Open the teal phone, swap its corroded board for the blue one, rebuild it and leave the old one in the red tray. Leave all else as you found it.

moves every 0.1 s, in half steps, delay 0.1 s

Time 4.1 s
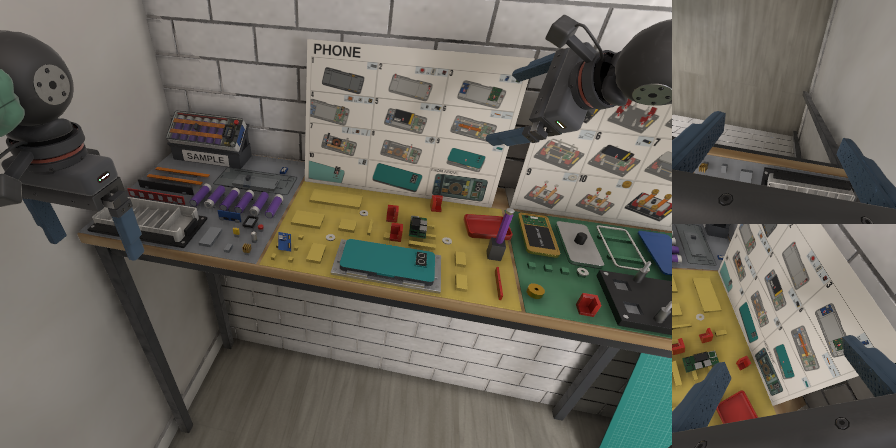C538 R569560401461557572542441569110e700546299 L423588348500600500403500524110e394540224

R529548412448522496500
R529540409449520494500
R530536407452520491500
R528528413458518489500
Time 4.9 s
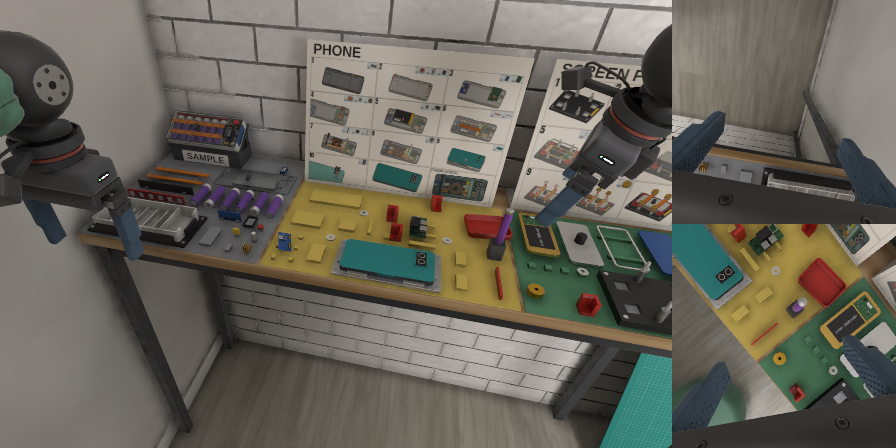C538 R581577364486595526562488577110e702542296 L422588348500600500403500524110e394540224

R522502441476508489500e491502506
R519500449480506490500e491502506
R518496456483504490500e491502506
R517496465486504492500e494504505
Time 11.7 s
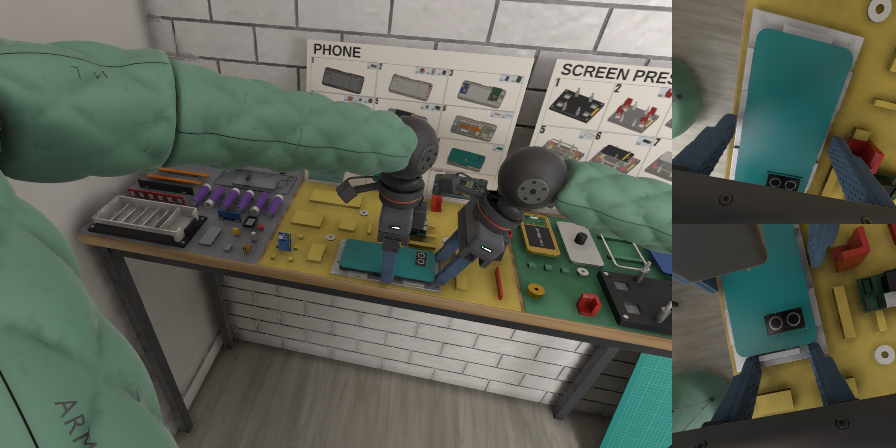C538 R548619372460591509522500598047e682583313 L527618376500600500522500598090e437521296

L498498499
hold
hold
hold
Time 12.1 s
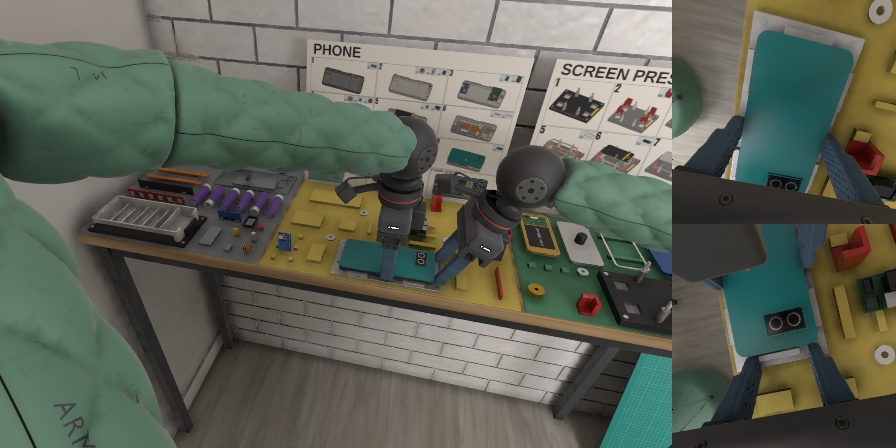C538 R548619372461592509521500598047e681582313 L526618376500600500521500598076e436521296

L498494499
L498492499
L498488499
L497486498
L497488498
L498490499
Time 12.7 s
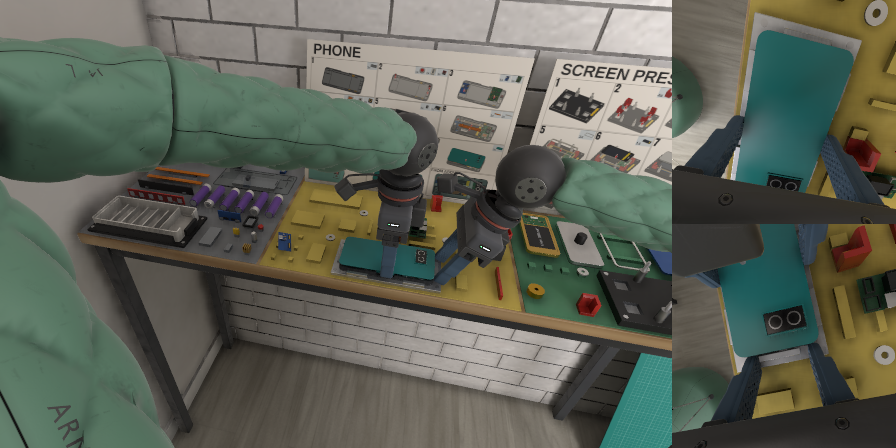C538 R548619372461592508521500598047e681582313 L526617376500600500521500598076e436521295

L498490499
L500490497
hold
hold
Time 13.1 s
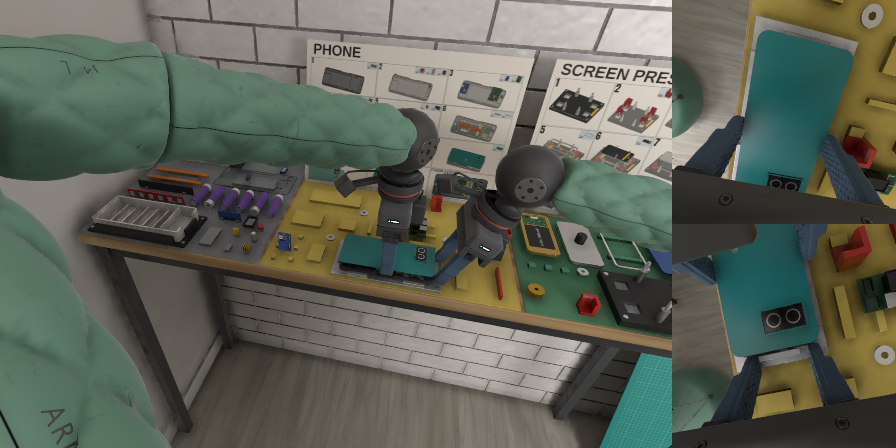C538 R548619372461592508521500598047e681582313 L526615376500600500521500598076e436520295

L498498499
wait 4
L497498498
hold
hold
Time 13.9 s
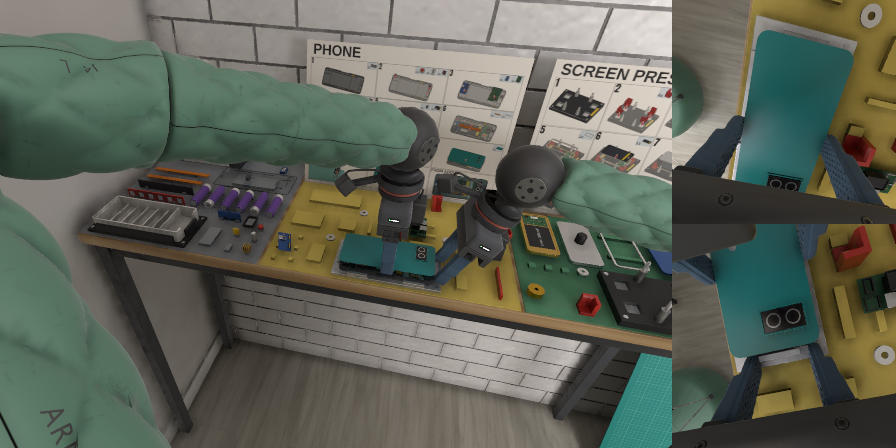C538 R548619372461592508521500598047e681582313 L526615376500600500521500598076e436520295

hold
L494484508
L487472520
L475476546
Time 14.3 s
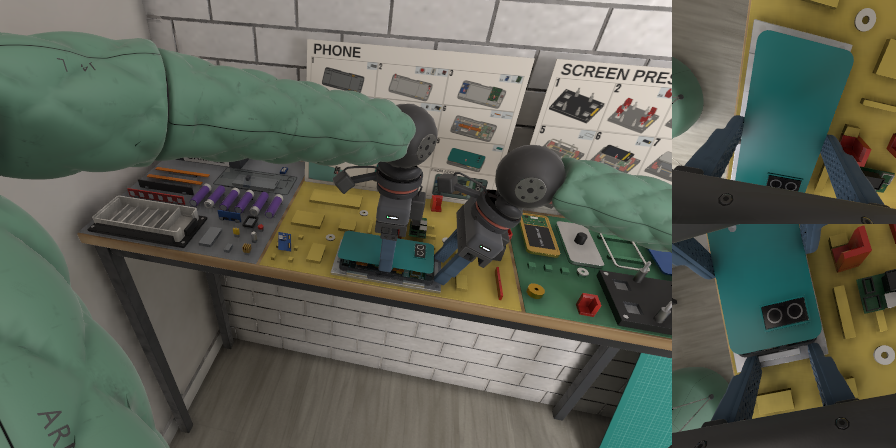C538 R548619372461592508521500598047e681582313 L525613378500600500521500598076e436520294

L464490571
R473504499 L459496584
L456496592
L454496591
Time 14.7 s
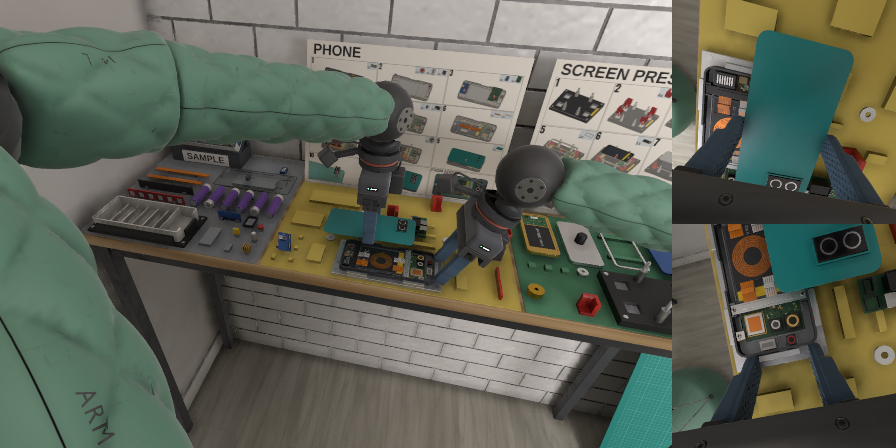C538 R548619372461592508521500598047e681582313 L518611393500600500521500598076e438522298

L454498591
L454498591
L455500589
L461514578
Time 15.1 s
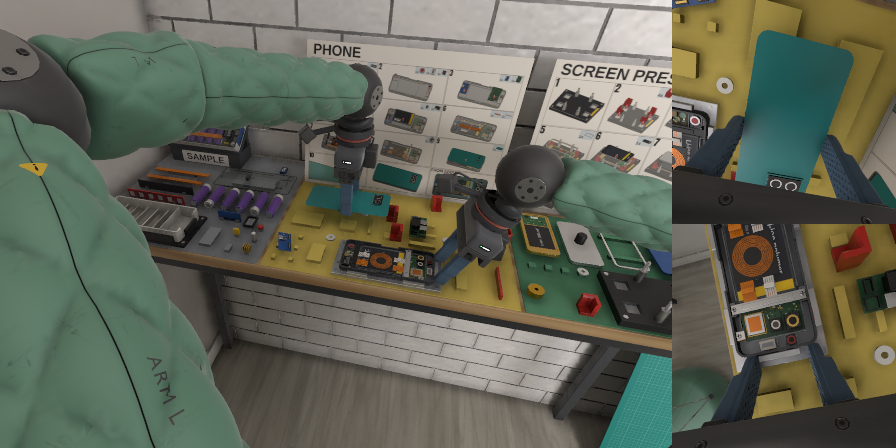C538 R548619372462592508521500598047e681582313 L509611413500600500521500598076e443526306

L467528563
L481536535
L492534511
L497522500
